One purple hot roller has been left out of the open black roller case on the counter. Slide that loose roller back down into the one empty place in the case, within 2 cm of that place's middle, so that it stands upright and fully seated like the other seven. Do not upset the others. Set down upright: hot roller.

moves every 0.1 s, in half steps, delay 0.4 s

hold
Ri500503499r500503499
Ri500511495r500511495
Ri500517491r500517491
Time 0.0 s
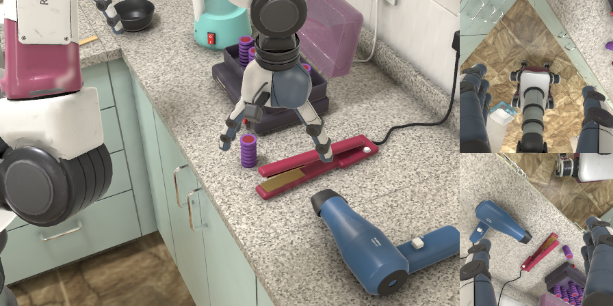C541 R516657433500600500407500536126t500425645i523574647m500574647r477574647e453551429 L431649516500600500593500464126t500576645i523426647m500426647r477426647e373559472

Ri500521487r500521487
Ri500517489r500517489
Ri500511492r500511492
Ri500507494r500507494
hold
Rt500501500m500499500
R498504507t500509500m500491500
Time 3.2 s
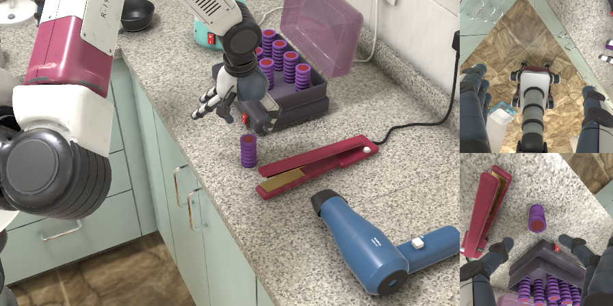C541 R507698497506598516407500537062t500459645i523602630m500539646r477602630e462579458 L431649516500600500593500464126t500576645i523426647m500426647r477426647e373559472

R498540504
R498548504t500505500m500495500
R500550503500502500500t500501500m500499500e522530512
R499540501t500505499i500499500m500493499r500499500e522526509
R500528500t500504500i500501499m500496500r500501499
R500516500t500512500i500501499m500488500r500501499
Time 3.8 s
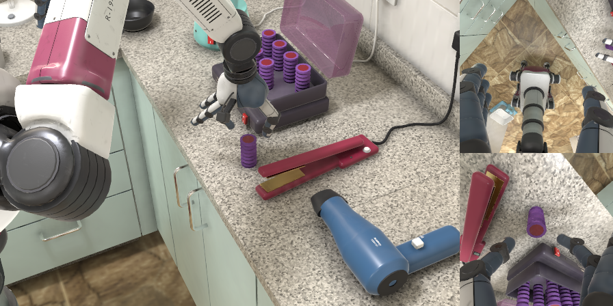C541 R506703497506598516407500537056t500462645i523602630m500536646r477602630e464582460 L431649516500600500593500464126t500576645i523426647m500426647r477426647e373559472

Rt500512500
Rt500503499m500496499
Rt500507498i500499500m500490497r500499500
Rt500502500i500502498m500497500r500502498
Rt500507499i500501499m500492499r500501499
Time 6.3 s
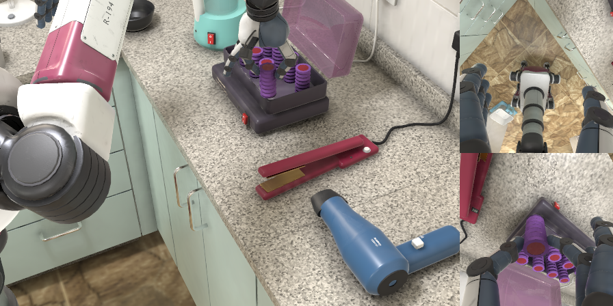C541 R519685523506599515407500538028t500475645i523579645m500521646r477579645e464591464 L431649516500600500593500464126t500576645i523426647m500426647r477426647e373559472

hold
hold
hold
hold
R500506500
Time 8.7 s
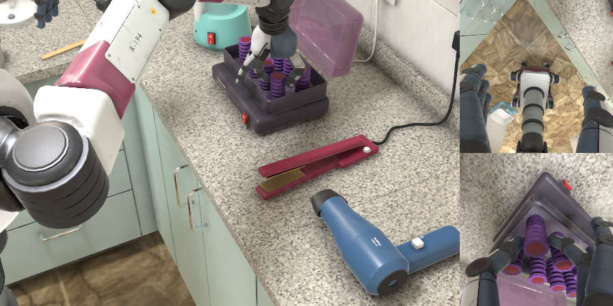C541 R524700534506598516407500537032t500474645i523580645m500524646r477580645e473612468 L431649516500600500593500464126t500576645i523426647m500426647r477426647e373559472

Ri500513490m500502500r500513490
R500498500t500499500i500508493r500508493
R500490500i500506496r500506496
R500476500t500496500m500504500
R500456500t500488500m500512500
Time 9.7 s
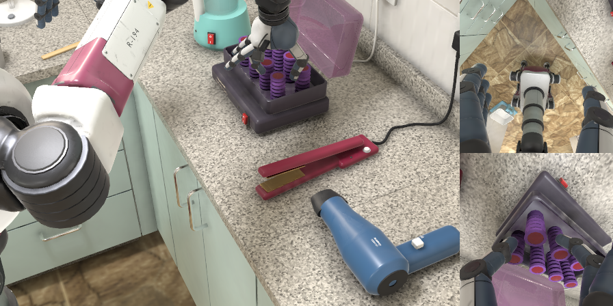C541 R524693534506598516407500537058t500462645i523602629m500537647r477602629e472609468 L431649516500600500593500464126t500576645i523426647m500426647r477426647e373559472

R495462404e469416464
R494470402e475424461
R493476416e483440464
R495482430e487454468
R498488450e492470477
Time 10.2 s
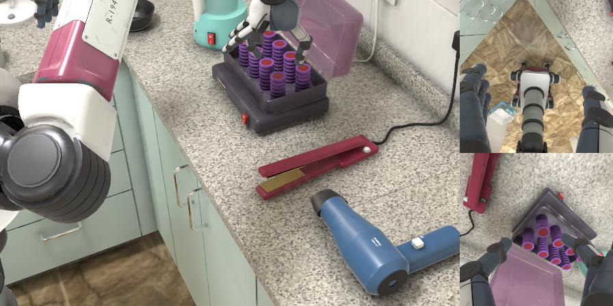C541 R523676519507598517407500537069t500456645i523602629m500543646r477602629e466587462 L431649516500600500593500464126t500576645i523426647m500426647r477426647e373559472

R498492469e495482486
R499496484e496492496
Re497498500
R499502499
hold
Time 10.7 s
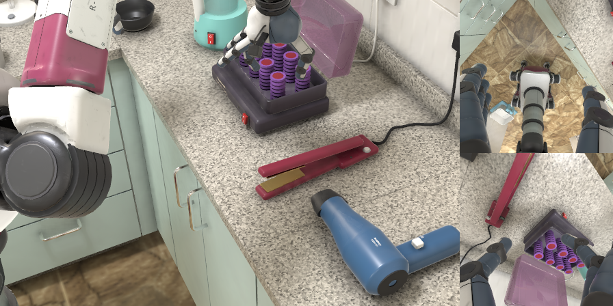C541 R521671501507598517407500537069t500456645i523602629m500543646r477602629e461572453 L431650516500600500593500464126t500576645i523426647m500426647r477426647e373559472

R500500500
hold
hold
hold
hold
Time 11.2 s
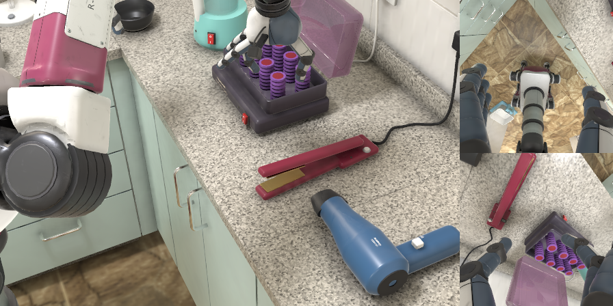C541 R521670499506598516407500537069t500456645i523602629m500543646r477602629e461571452 L431650516500600500593500464126t500576645i523426647m500426647r477426647e373559472

hold
hold
hold
hold
hold
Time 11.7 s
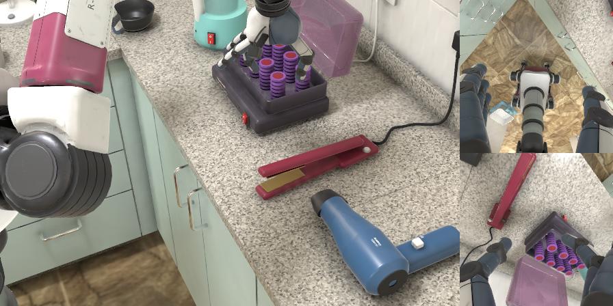C541 R521670499506598516407500537069t500456645i523602629m500543646r477602629e461571452 L431649516500600500593500464126t500576645i523426647m500426647r477426647e373559472

done
